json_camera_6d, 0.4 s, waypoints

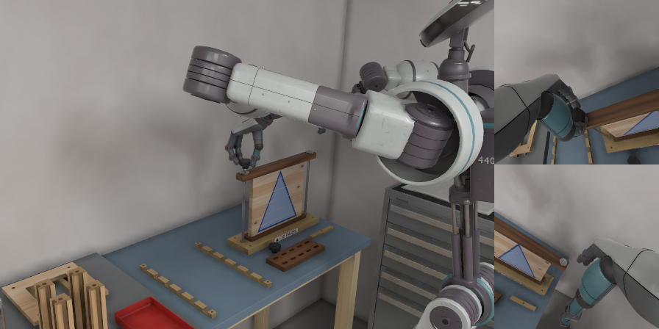R 333 -118 1918, -3 94 33, -71 -25 66, 119, tips 21 -14 152, 30 126 155, 6 130 155. L -4 -15 1731, -4 95 32, 83 21 -51, 34, tips 22 -31 153, 30 -85 154, 6 -86 154. Base. Camera 894, 3 -94 -33
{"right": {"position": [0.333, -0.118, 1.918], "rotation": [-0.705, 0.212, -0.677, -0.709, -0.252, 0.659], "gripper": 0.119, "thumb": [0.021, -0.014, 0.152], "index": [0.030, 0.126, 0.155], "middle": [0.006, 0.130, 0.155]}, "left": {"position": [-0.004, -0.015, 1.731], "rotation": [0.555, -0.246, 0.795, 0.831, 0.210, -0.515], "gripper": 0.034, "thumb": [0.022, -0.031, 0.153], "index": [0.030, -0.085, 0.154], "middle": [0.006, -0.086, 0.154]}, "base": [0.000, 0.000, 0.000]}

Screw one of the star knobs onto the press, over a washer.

{"right": {"position": [0.333, -0.118, 1.917], "rotation": [-0.705, 0.213, -0.676, -0.708, -0.253, 0.659], "gripper": 0.119, "thumb": [0.021, -0.013, 0.152], "index": [0.030, 0.130, 0.154], "middle": [0.005, 0.130, 0.155]}, "left": {"position": [-0.005, -0.009, 1.732], "rotation": [0.555, -0.247, 0.794, 0.831, 0.211, -0.515], "gripper": 0.019, "thumb": [0.025, -0.056, 0.147], "index": [0.030, -0.069, 0.150], "middle": [0.006, -0.078, 0.151]}, "base": [0.000, 0.000, 0.000]}
